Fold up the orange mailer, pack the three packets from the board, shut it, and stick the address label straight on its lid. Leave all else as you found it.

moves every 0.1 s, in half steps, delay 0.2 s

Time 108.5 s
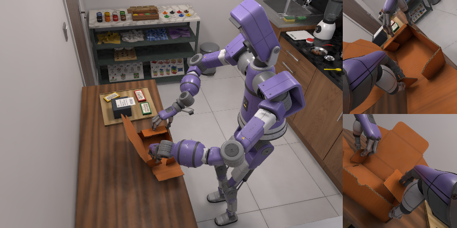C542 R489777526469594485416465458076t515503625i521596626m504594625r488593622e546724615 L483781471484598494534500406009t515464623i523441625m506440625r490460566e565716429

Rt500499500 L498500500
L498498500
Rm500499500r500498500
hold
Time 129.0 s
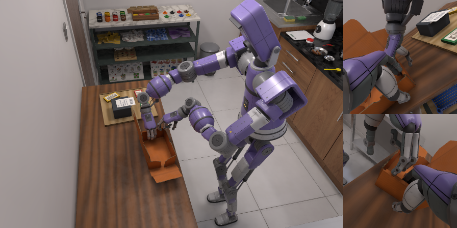C542 R475789525500600500533500406036t515521624i521572625m504573625r487573621e525713574 L497777525483599498598517514060t515491625i524415625m506416626r490459566e560735460

R511424484502522500500 L513450454499508494500i500494500
R516448481502528500500m500501500r500501500 L518452424499514492500e512470413
R515472476502534498500 L520460400501516492500i499499499e526464393
R513484476504536499500 L519464394501516492500e539460389
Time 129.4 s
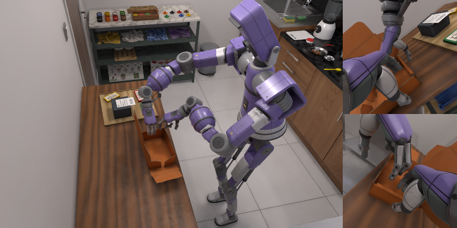C542 R477777523500600501522501402039t515520624i521574625m504574625r487574621e523705585 L500770519487599498599513510075t515498625i524409626m506408626r490459566e560732455

R510492477504536499500 L522474392499518494500e550458393
R510498479504536499500 L522486390499520496500e564458396
R510502477504536499500 L522496390500520498500e575456402
R508502477504534501500 L520502392500520498500e579452413
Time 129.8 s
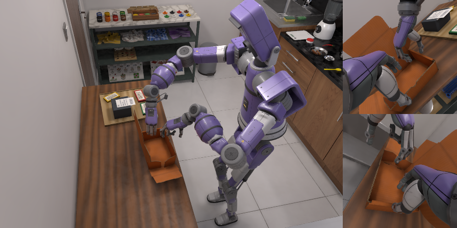C542 R479774518500600504499504400040t515520624i521574625m504574625r487575621e523698591 L504764500491600500600509500076t515499625i524408625m506408625r490459566e568724432

R508518477504534501500 L520506390500520498500e581448423
R506536477504534499500 L520506390500520498500
R506560479502534498500 L521506386500520498500
R503576484502532498500 L520506390500520498500
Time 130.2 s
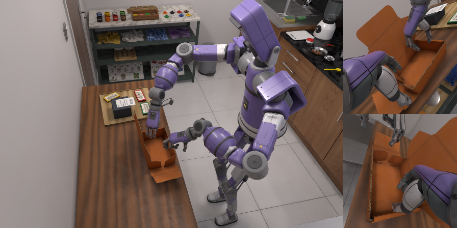C542 R481776513502600507471507405040t515520624i521574625m504574625r487575621e521693589 L509764474492600501598508483076t515499625i524408625m506408625r490459566e584715414

R504572491502520498500e497526463 L520510392500520498500
R501552496500508500500e501524474 L519516394500520498500
R500536500 L520532400500516500500
R498528500 L519546406500512500500
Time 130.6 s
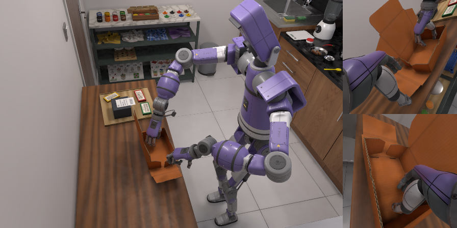C542 R482790510504600508455509411040t515520624i521574625m504574625r487575621e520696581 L514766451493600503595507469076t515499625i524408625m506408625r490459566e600703404

R502524500 L520562410498510498500
L518560414498508500500
R503518505i500503501 L511542441500506500500
Ri500504501m500502501 L504518476
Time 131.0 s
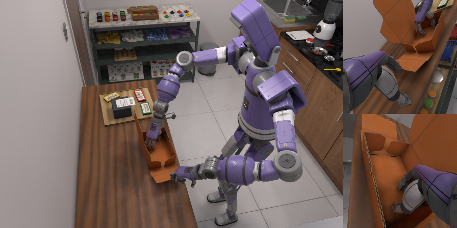C542 R481793510503600506454507411038t515520624i521572624m504573625r487575621e521699579 L518775432494600503592507461076t515499625i524408625m506408625r490459566e607699402

L498502498
Ri500506502
Ri500507502m499503502
Rm499504502
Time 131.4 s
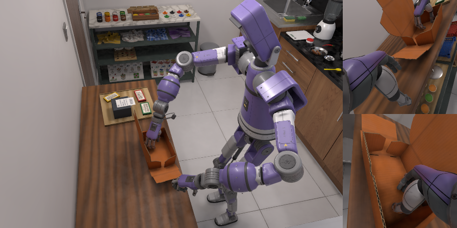C542 R481793509503600506454506411037t515520624i521571624m504573624r487575621e521700579 L519779426494600503591507459076t515499625i524408625m506408625r490459566e608700402

Ri500508502
Ri501509502
Ri501510502m500504502 L496498501
Rm500504501
Ri501511501m500504501
Rm500504501
Ri500512501
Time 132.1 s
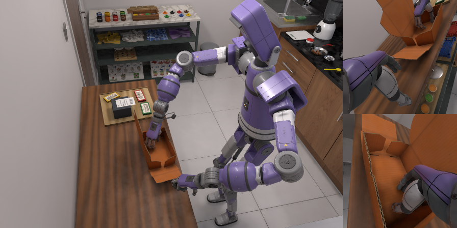C542 R481793510503600505454506411038t515520624i521572625m504574625r487575621e521700580 L519779427494600503591507459076t515499625i524408625m506408625r490459566e608700402

Ri500512501m499504501
Lt500502500i500497501m500499500r500501503
Ri500513501 Lt500507499i499493500m499494500r500503519
Lt500511499i498491500m499489500r498481546
Ri500514501m500504502 Lt500511499i498491499m498488500r498447551
Lt500507499i498493499r498434533
hold
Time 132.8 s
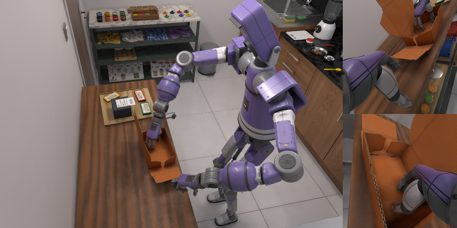C542 R481793510503600506454506411039t515520624i521572625m504574625r487575621e521700580 L519779427494600503591507459089t515505624i523401626m505402626r490461589e608700402

Ri501514501 Lr500481499
Ri501514501 Lm500499500r500493499
L496512499t500496501i500504501m500504500r500503499
Ri500514501 L496536499500500502500t500491502i500510501m500509500r500509499
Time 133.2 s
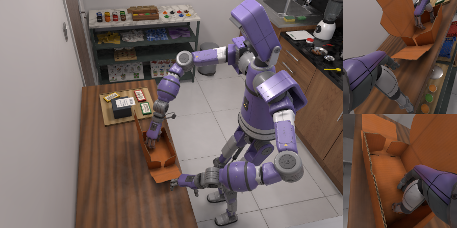C542 R481793510503600506454506411039t515520624i521574625m504575625r487575621e521700580 L519779427494600503591507459096t515512623i521396625m504394626r488397622e608700402

L497552506t500492501i500510500m500511500r500511500
L496554513502500502500t500494500i500507499m500510500r500505500
L489536524t500496500i500500499m500504500r500504500
L485506536500498500500t500496500i501500500m500503500e483502503
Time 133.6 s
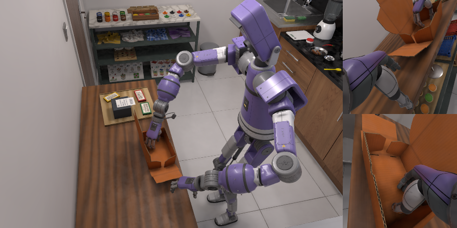C542 R481793510503600506454506411040t515520624i521575625m504575625r487575621e521700580 L519785427493600503591508459085t515504625i521406626m504402626r488404622e607703403

L484478544500496500500t500494501i500503500
L483464550500496500500t499500500i500501500m500501500
L484460556500494500500t500496500i500502500m500501500
L483458562500492500500t500487500i501505500m500504499
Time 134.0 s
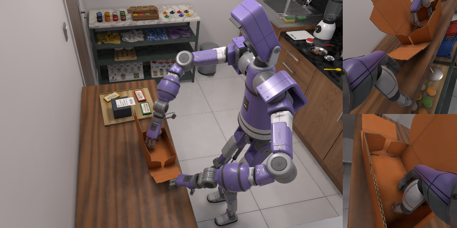C542 R481793510503600505454506411040t515520624i521575625m504575625r487575621e521699580 L517787434492600503591509460076t515499625i521408626m504408626r488407621e604705404

Ri500512502 L484458564500490500500t501477499i501511500m500507499
L484456564500486500500t500504500i501497500m500499500
L487458563502480502500i501492500
L485462568503474507500i500489499
